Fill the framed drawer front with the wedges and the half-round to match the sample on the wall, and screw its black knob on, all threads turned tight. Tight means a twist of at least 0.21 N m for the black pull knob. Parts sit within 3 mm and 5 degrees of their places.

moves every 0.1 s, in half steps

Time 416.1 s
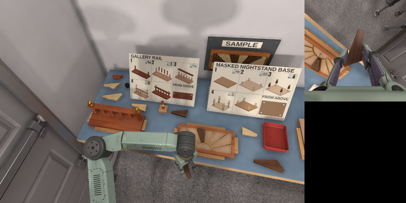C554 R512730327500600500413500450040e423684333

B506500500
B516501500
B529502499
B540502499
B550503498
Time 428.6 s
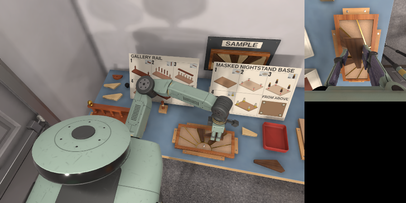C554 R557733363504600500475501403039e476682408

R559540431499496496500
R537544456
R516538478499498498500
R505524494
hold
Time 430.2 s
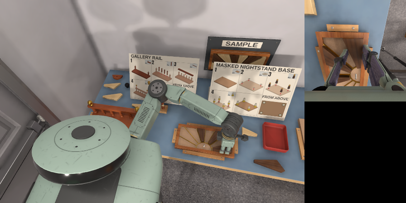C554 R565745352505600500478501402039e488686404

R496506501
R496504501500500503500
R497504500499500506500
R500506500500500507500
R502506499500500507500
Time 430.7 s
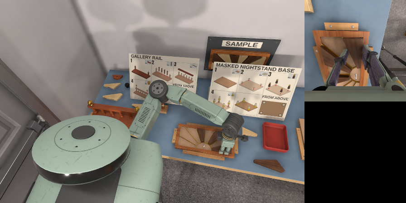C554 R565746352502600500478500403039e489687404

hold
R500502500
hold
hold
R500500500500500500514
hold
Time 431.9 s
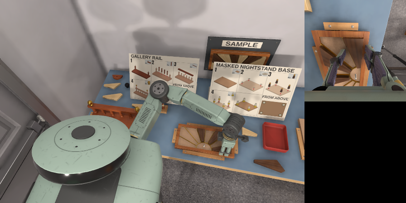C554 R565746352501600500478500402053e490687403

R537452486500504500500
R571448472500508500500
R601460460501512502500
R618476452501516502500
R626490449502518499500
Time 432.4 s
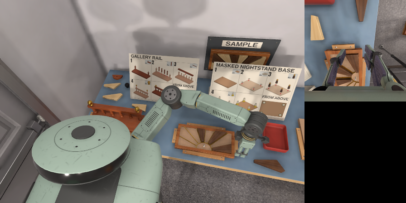C554 R585735345499600499470499405053e506684389

R627500451500518497500
R624510450500518497500
R615520455502514499500
R590528465503510498500
R560534477502506496500
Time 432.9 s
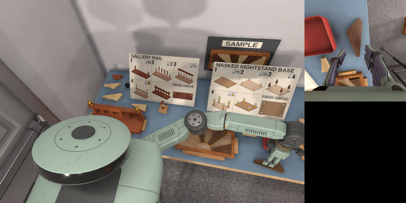C554 R613738333498600499458499409053e528692357

R532532490
R516520498
hold
hold
hold
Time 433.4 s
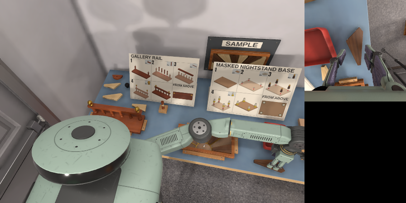C554 R618743332500600500457500410053e531695352

R500518500500500500509
R500536500
R500544500
R500536500
R500522500
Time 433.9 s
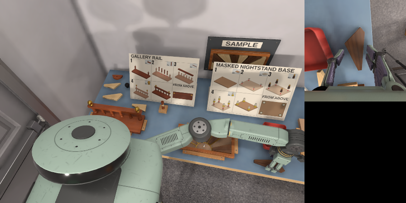C554 R618750332500600500457500410062e531698354

hold
hold
hold
R500500500500500500460
R500500500500500500460
R500500500500500500460
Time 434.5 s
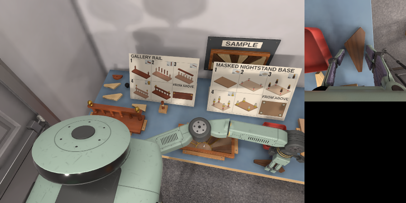C554 R618751332500600500457500410056e531699355

R500500500500500500460
R500500500500500500460
R500500500500500500490
R500500500500500500490
R500500500500500500490
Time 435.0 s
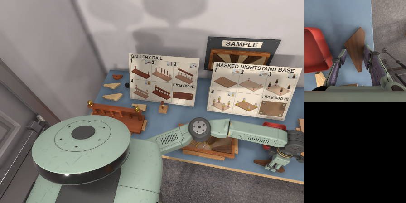C554 R618751332500600500457500410046e531699355

hold
hold
hold
hold
R496476501
R492452503502498499500
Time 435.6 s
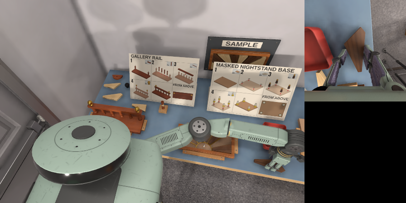C554 R617748332500600500457500410046e531698355

R478428511502486499500
R458424517500470500500
R429428531497448500500
R403442543497432500500
R384460551498418501500
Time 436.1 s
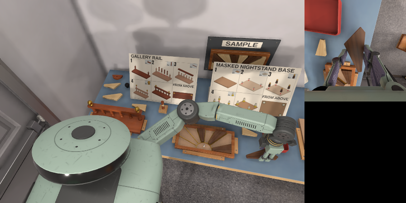C554 R601731339502600500495501400046e520686371

R378478553498412501500
R380494552498408501500e406478599
R382500552498406501500e410490587
R386502550500404503500e411504578
R392500548500406503500e411498564
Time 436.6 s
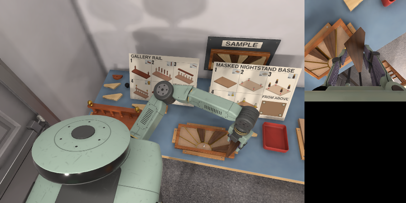C554 R571730352503600502570500428046e496680396

R389500547501404502500e407500559
R388500550501404502500e404504554
R384500551501404502500e393498547
R381502553500404503500e387502541
R378508553500410503500e382512538
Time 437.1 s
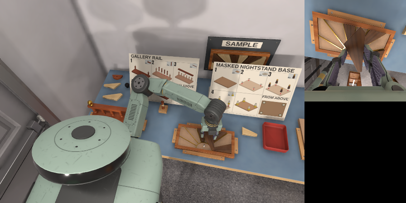C554 R542730365501600504600499504046e469679409

R380516552500418503500e378512528
R387532549500428503500e378508518
R406544540500442503500e394508510
R440550526500464503500e432512504
R469546515501480502500e466516504
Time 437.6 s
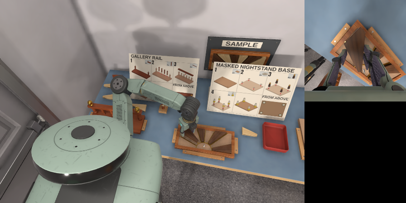C554 R519739375497600504586500551046e441682414

R489528505e492512503
Re497504502
R500500500
hold
hold
R502504499
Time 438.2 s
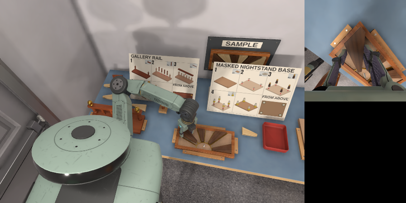C554 R518742375497600504585500553046e440684414

R503508498
R503512498
R502512499
R502510499
R502508499
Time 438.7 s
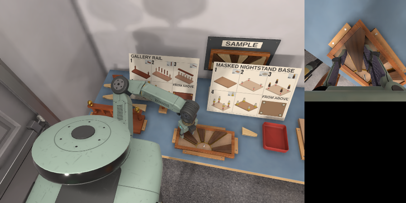C554 R519745375497600504585500553046e441685415

R502506496499500498500
R502506496
R502504499496500498500
R500506500495500496500
R500506500495500496500
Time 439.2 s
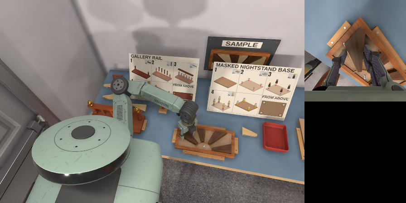C554 R519746374499600501585500553046e440687415

R500506500498500497500
hold
R500502503499500498500
hold
hold
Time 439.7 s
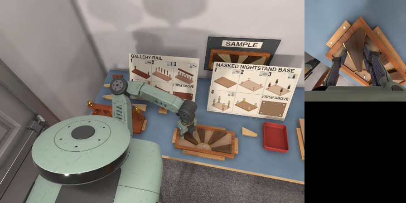C554 R519747374500600500585500553046e439688416

R500500500500500500513
hold
hold
hold
hold
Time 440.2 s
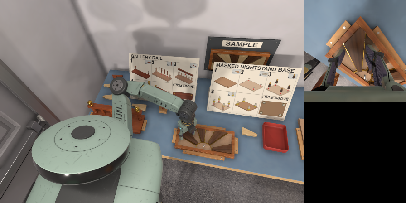C554 R519747374500600500585500553059e439688416

R500484500
R500460503
R495430511500496500500
R487410519500490500500e477468485
R473404541500484500500e458472483
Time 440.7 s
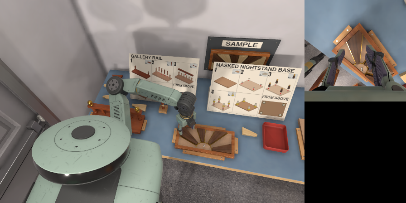C554 R518732377501600500582499557059e436683413

R462408564500478500500e443478482
R450430585500474500500e431490483
R441456599500472503500
R434480607500470503500
R430492609501468502500
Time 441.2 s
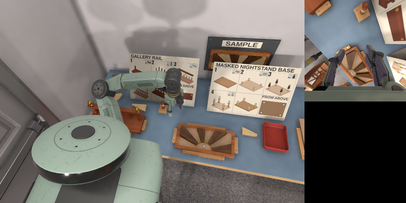C554 R504719400501600500567500574059e419681409

R424500603501468502500
R415502598501466502500e421492458
R406502585500466500500e421488451
R397500573501466502500e421500451
R387504559501468502500e422516453
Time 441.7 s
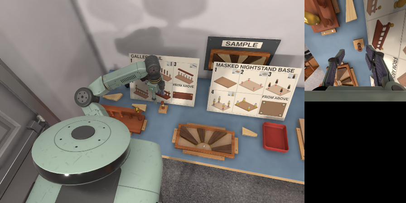C554 R480719422500600500542500591059e399682399

R382510545501470502500e419518445
R387530531500472500500e420500429
R399558523501474502500e428504431
R426582516501478502500
R454594508500482500500
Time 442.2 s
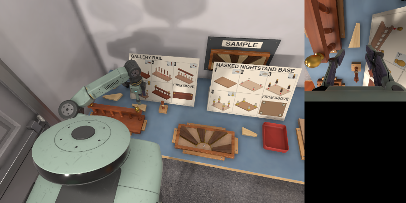C554 R456732429501600500521500598059e380686384

R481580504500488500500
R491560501
R498532501
hold
hold
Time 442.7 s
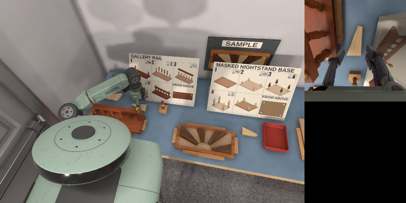C554 R454743429500600500517500599059e377692383

hold
R502516499
R502532499
R502540499
R502532499
R502520499
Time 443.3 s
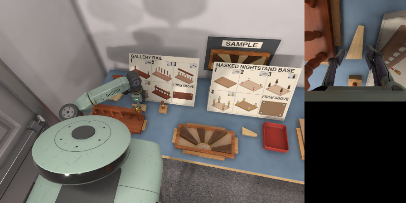C554 R454749429500600500517500599059e376694384

R500506500
hold
hold
R500500500500500500460
R500500500500500500460
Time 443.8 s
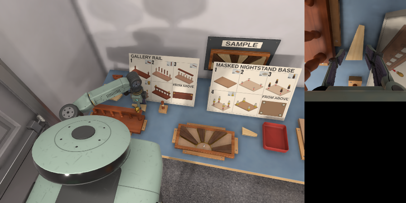C554 R454750429500600500517500599054e376695384

R500500500500500500460
R500500500500500500460
R500500500500500500490
R500500500500500500490
R500500500500500500490
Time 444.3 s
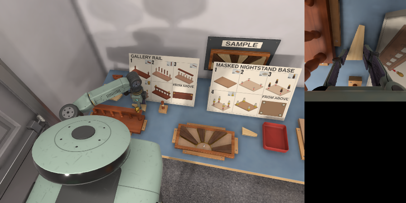C554 R454750429500600500517500599044e376695384

hold
hold
hold
R500478500e500496500
R500454500500502500500e504484499
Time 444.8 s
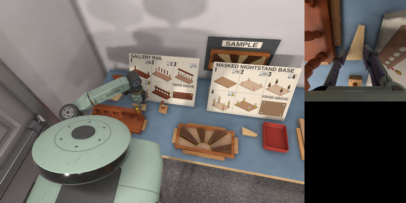C554 R454747429501600500517500599044e376694384

R503430498500514500500e507476500
R508418497500530500500
R518402494500550500500
R533394488498568501500
R556406479498580501500
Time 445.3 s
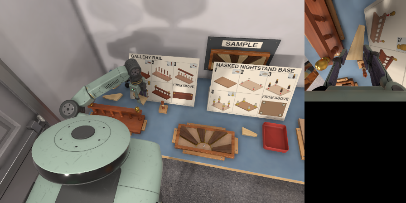C554 R459724427501600500555500584044e381687386

R580424470497588500500e559468544
R590458465497590500500e560470543
R595482457499594498500
R590498450499590498500
R581502442499590498500
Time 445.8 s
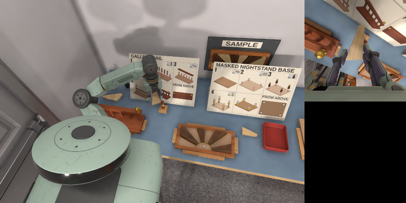C554 R482716417500600498598500519044e396682398

R573500433497592500500e559506541
R566500428498592501500e556486526
R559500424498590501500
R553500420497588500500
R550500415497590500500
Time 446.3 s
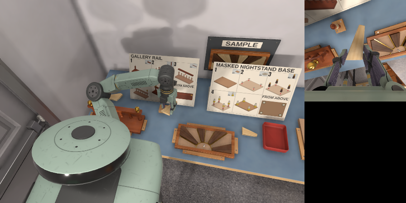C554 R498716397498600498581501441044e412682407

R548502409498592501500
R547510405498592501500e572488518
R547520405498590501500e575488515
R545542409498586501500
R543566413498586501500
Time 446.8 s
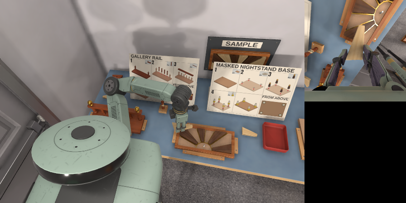C554 R510722373495600501513502401044e433682413

R531584436498572501500
R520590459499556498500e543540516
R510578480499536498500e513516505
R504554492499518498500e497500500
R500528500e493502500
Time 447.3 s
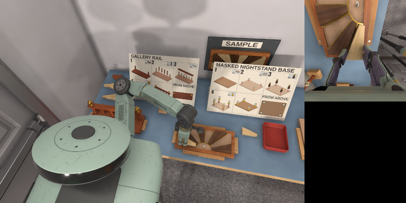C554 R514741365495600502475501403044e444688416

R498510501
hold
hold
hold
R501504502
R500510503
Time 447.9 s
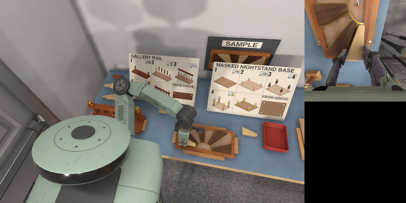C554 R514742365496600502476501403044e443689416

R500512503
R498512501
R500510500
R502508499
R502506499
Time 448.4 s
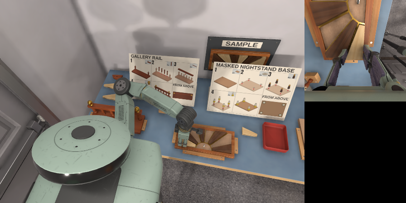C554 R514744365496600502476501403044e443690416

R503504498499500498500
R502504499498500497500
R502504499498500494500
R500502500498500494500
R500502500
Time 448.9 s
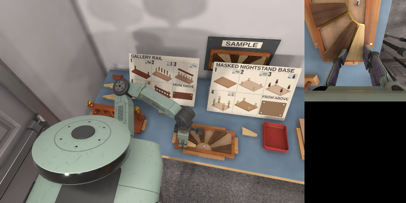C554 R514745365499600501476501403044e441692417

R500502500499500498500
R500500500
hold
R500500500
R500500500500500500517
hold
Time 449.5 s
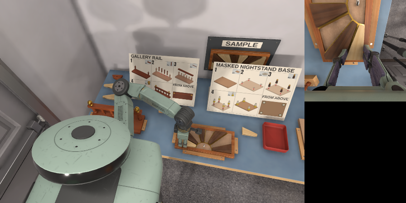C554 R514745365500600500476500403045e441692417

hold
hold
hold
hold
R500498500
R498478501
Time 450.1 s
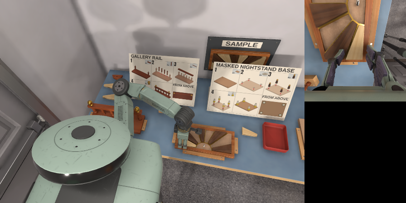C554 R514745365500600501476500403061e441692417

R498452504
R493422515
R485404528
R471398555
R457412577498502501500e422476480
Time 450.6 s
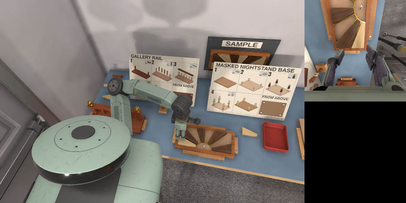C554 R511726371500600501476501403061e435686414

R446436600e404480473
R440460612500502500500e397482466
R438482616e405498467
R436494620e413498464
R434502621501502502500e427502466
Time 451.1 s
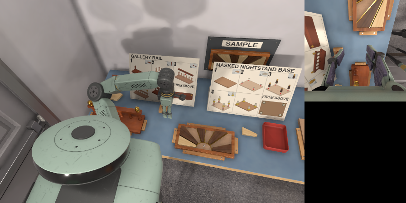C554 R496716399501600499474499403061e410684407

R434502621e438492465
R436502620e453502475
R433500619503502500500e463498475
R427502614e466492473
R417502611e467500477
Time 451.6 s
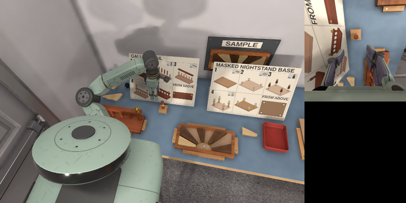C554 R479716429500600499472499404061e398683399

R408502598503502500500e467510482
R395504587e462494468
R384502571e455490458
R376500554501502502500e454500459
R369502540501502502500
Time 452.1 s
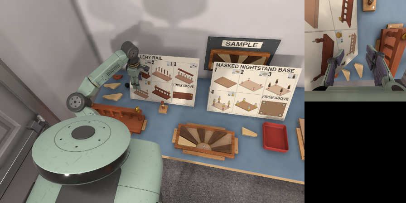C554 R452716449501600499471500404061e388683392

R365504528e450504450
R366508519e451490439
R366516515501502502500
R379538513
R390564512
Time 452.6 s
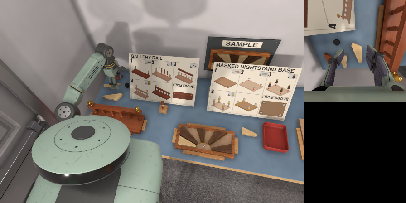C554 R418720454500600500469500405061e376685379

R413588508
R443596506
R472586503
R488568501501502502500
R497536500
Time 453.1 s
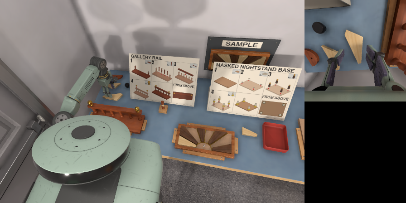C554 R405741456500600500469500405061e369697374

R500512500500500500500
hold
hold
R502516499
R500532497
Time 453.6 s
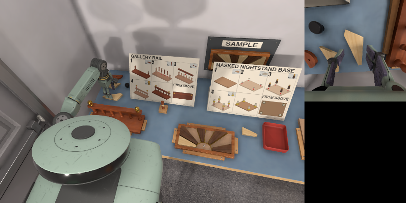C554 R405744456500600500469500405061e369698374

R500538497
R502530499
R502518499
R500508500
hold
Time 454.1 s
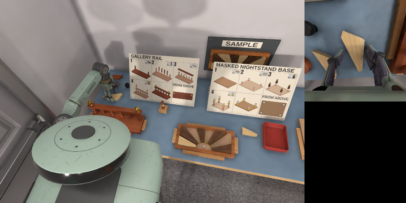C554 R405750455500600500469500405061e368701374

hold
R500500500500500500460
R500500500500500500460
R500500500500500500460
R500500500500500500460
R500500500500500500460
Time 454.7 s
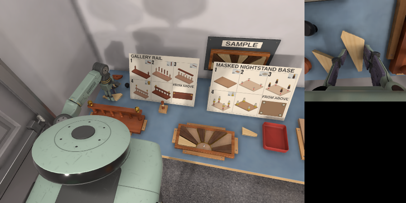C554 R405750455500600500469500405047e368702374

R500500500500500500490
R500500500500500500490
R500500500500500500490
hold
hold
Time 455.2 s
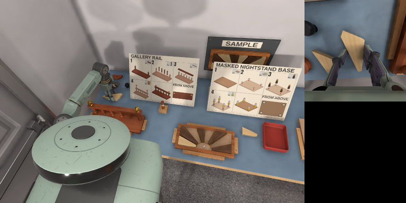C554 R405750455500600500469500405046e368702374

R500474500
R500446500
R506412498500498500500
R517392496500496500500
R537384490500496500500
